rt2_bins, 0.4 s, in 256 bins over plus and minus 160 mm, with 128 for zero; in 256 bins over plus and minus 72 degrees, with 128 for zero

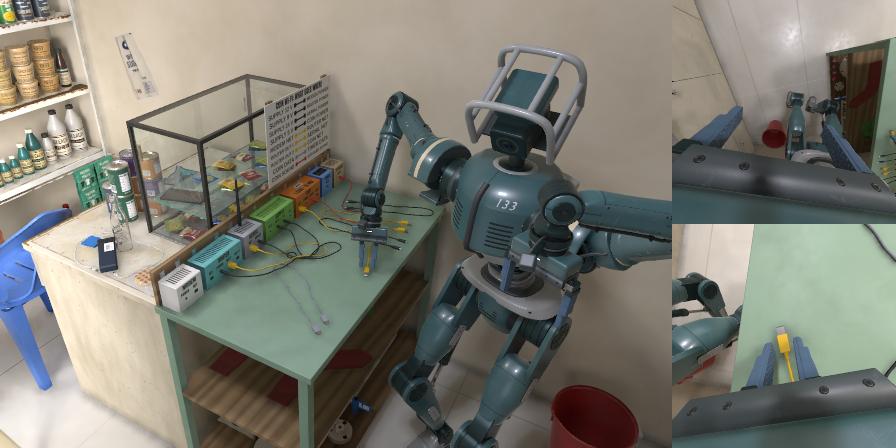R 167 -358 810, 30 30 -91, 71 -70 0, 27. L 307 281 1174, 0 0 -100, 0 -100 0, 110. Base. Camera 1037 673 1800, -50 -69 -53, -82 58 2

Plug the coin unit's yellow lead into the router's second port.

0 129 129 116 128 128 128 255 128 128 128 128 128 128 0 128 128 128
